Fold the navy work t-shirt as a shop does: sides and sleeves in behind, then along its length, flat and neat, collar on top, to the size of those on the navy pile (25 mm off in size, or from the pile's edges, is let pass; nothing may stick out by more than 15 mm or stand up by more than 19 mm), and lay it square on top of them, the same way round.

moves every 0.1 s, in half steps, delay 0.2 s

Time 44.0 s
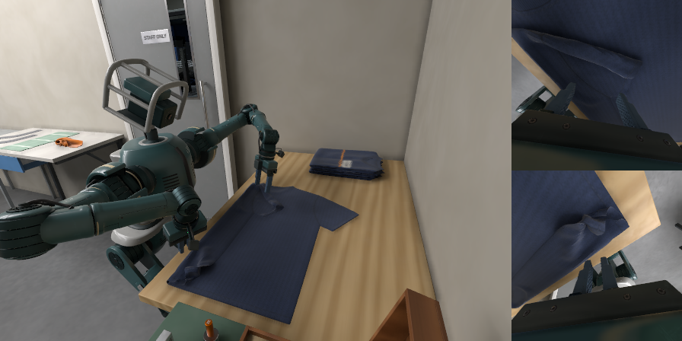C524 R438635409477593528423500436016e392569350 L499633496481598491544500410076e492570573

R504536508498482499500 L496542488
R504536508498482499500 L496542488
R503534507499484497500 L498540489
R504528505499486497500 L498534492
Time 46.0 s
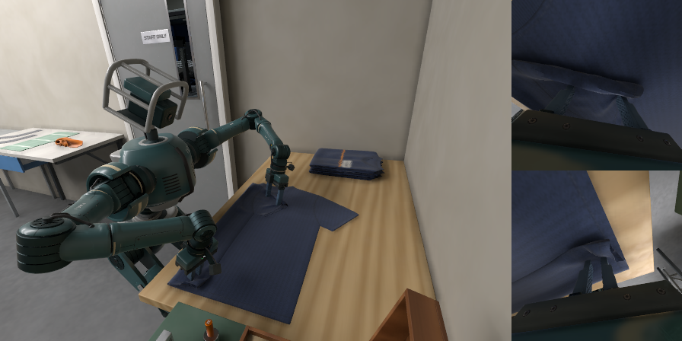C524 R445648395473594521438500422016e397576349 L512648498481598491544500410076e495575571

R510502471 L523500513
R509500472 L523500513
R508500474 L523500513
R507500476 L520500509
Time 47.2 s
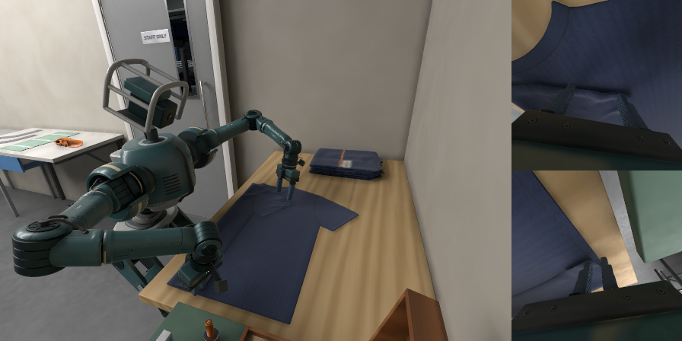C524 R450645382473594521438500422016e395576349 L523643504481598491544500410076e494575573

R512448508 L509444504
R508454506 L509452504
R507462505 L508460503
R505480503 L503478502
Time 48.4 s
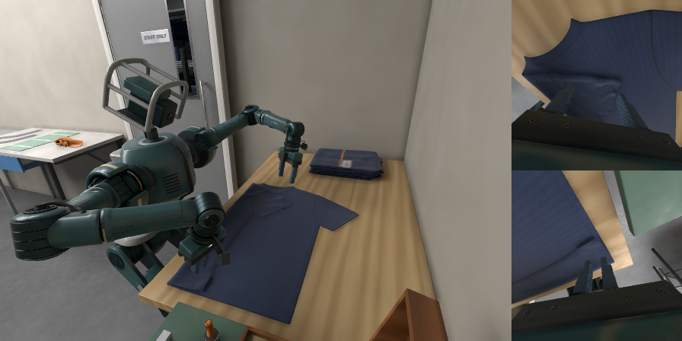C524 R453627384473594521438500422016e397568350 L526624506481598491544500410076e493568572

R500444500e499450502 L500444500e498450499
R500448500e499454502 L500448500e498454499
R500456500e500460500 L500456500e500460500
R500460500e501460498 L500460500e500460500
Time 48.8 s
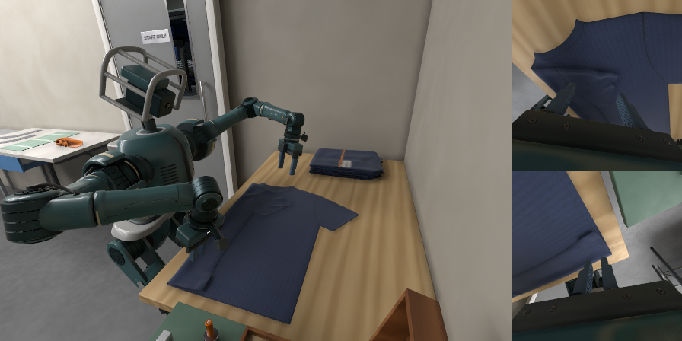C524 R453617384473594521438500422016e397559350 L526615506482598491544500410076e493558572

R500458500e500458500 L500458500e500456500
R500460500e500458500 L498460499e500458500
R500458500e500458500 L498458499e500458500
R500458500e500458500 L500460500e500458500
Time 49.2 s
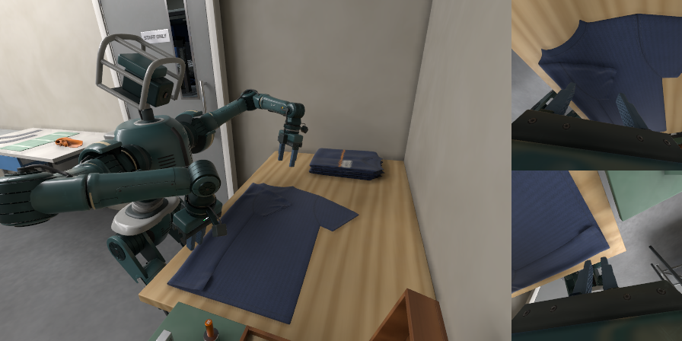C524 R453608384473594521438500422016e397550350 L526606506481598491544500410076e493550572

R500462500e500458500 L502462501e500458500
R500472500e501462498 L500470500e502462501
R500486500e503478499 Le502478501
hold
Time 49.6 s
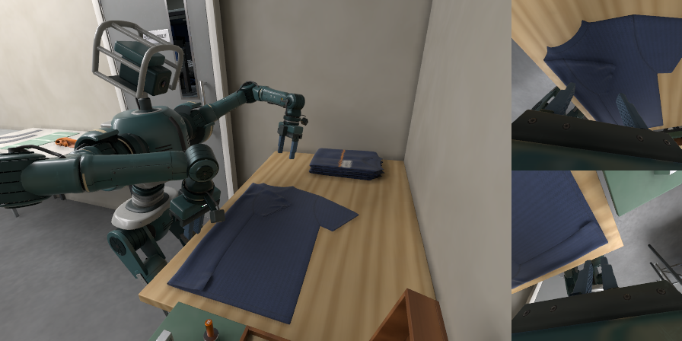C524 R453601384473594521438500422016e397541350 L526598506481598491544500410076e493541572

R500500500
hold
hold
R507504497501494498500 L509504494499502497500
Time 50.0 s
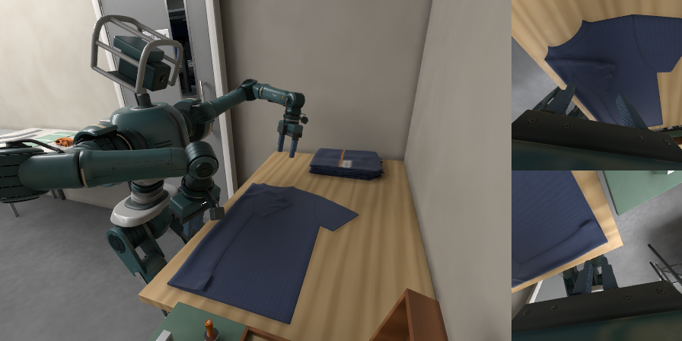C524 R453600384473594521438500422016e397540350 L526598506481598491544500410076e493540572

R516510494502486497500 L517510490499506494497
R520514492501482496500 L522514486500510493500
R520514492501480496503 L523516484500510493500
R523516491501478496500 L527518482501512491500
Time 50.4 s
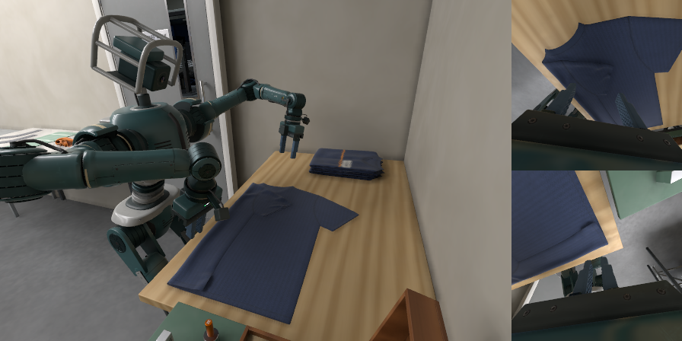C524 R456602383473594519446502416017e399541350 L529600503485598491540498408073e494540570

R526518491501476496500 L528518480500512490497
R528520490502474494500 L529520479500514490500
R530520489502472494500 L532522478500514490497
R531522487502470494500 L533524477500516490500
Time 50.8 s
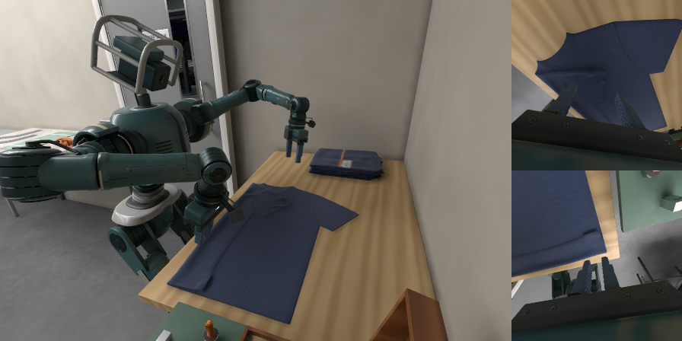C524 R462606381474595515462504407019e405542351 L535604499490599493531496405067e497541565

R531524487503470492503 L536524476499516487497
R532524488501468491500 L537524474499516487500
R533524487501466491500 L539526476499516487497
R536526486501466491500 L540528474499518487500
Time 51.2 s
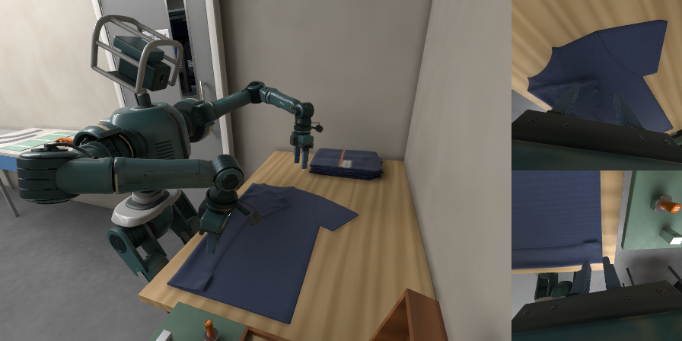C524 R467610379475596511482507402022e410544352 L542609495497600493521494402064e501542559

R536526486503466492500e528506509 L541528472499518487496
R538526487503464492500 L542528471499520487500e512504465
R539526486501464491504 L541530472500520486497e512506465
R539528486501464491500 L544528472499518484500
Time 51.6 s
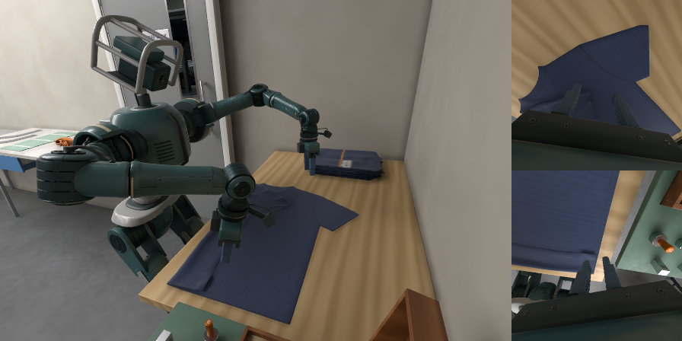C524 R476617376479597506511509401022e416545354 L552615488506600493504492400054e504545552

R537528484501464491504 L542528471499518484497
R537528484501462491500 L544528472500520486500
R539528486503462492500 L542530471499520487497
R539528486503464492500 L542528471499518487500
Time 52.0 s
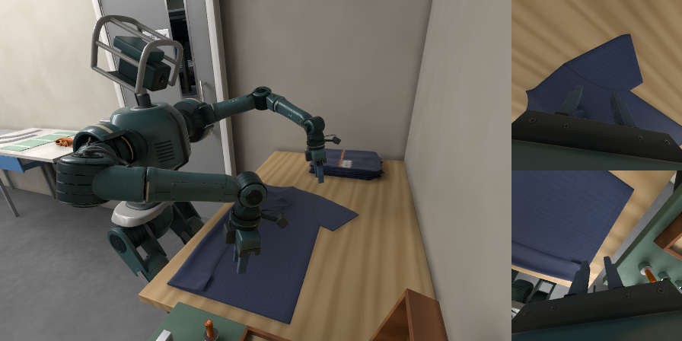C524 R483622373483598502535508407027e422549356 L559621483514599491492492401051e507548545

R538526487501466491503 L541528472499518487497
R535526485501466491500 L540526474500518486500
R533526487503466492500 L540528474500518486497
R533524487503466492500 L538526473499518487500
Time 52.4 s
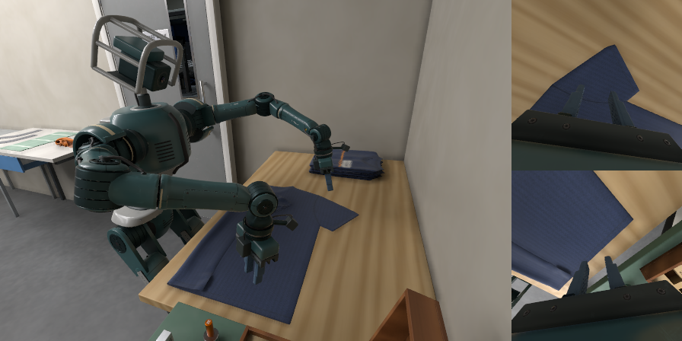C524 R491628370488599500558507419030e426553358 L568627477521597489478494403045e509553538

R535522488501468491500 L537524474498516489500
R532522488501470491500 L535522478498516489500
R530522489502472494503 L532522478499514487496
R527520489502474494500 L531522480501514488500
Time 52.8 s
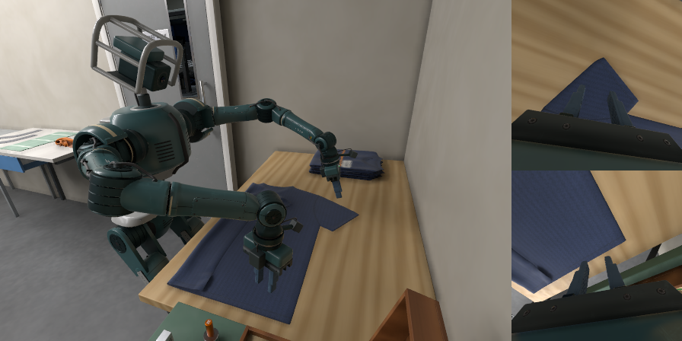C524 R498633367493600499576505435030e430557360 L576632472528595485465495406042e509559531

R526518491502476494500 L529520479500514490500
R524518490502478494500 L527518482498512492500
R523516491501478496500 L524516483498510492496
R520514492501480496500 L523514484500510493500
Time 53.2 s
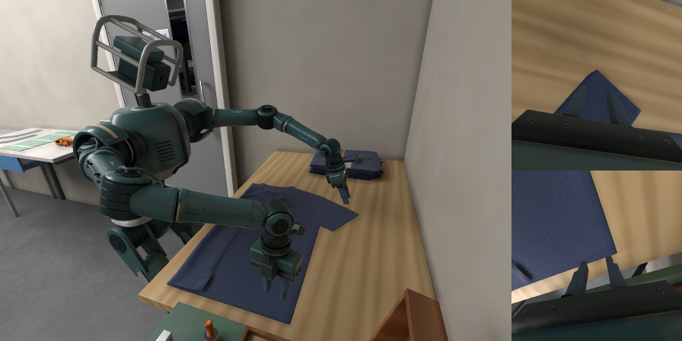C524 R504637365497600500586502450033e433560362 L582636467533593482456498410038e509565525

R516512494501484496500 L519512486500508493500
R509508497 L510508492
L504504498
R500500500500500500500
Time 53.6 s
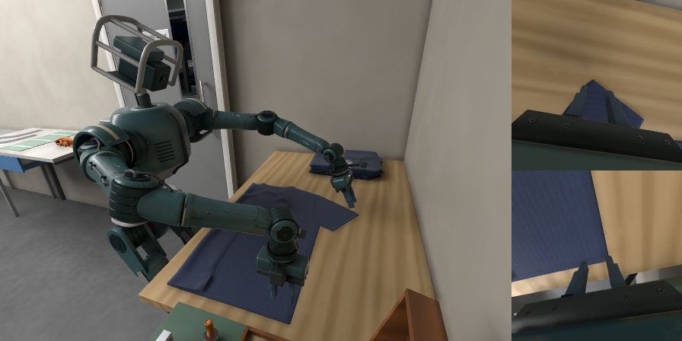C524 R507639364500600500592500460033e435563364 L586639465536591480451500413034e509569520

hold
hold
R498506499 L500504500
R498514499 L500512500
R499522497 L500520500500502500500
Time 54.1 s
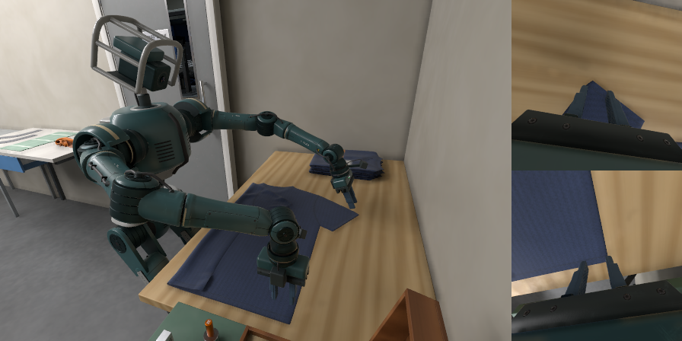C524 R507639364500600500592500460033e435563364 L586639465536591480451500413034e509569520

R499526497 L500522500
R499528497 L499524502502500501500
R498530499 L499526502
R497530498 L500526500
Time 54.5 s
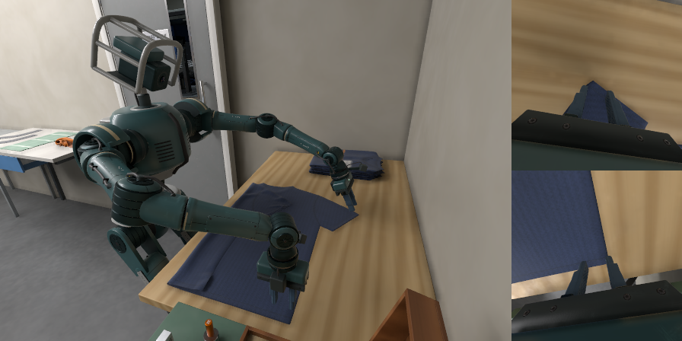C524 R507645363500600500592500460033e436566364 L586644465535591480451500413034e508572518

R498526496 L500524500
R499522497 L500518500
R498518499 L500516500
L500510500
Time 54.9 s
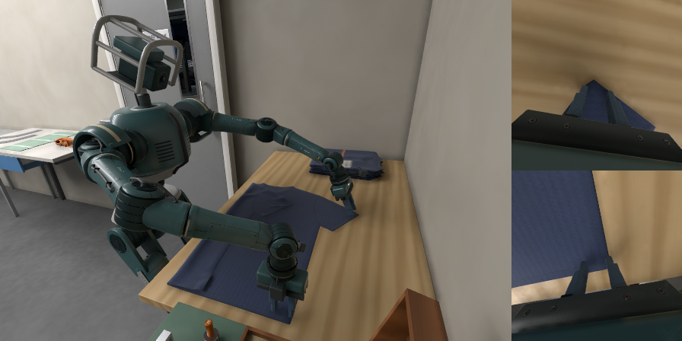C524 R506650362500600500592501460033e436569365 L586648465535591480451500413034e507575516

hold
R500506500
hold
R500504500500500500497 L500506500502502501496
R498504499
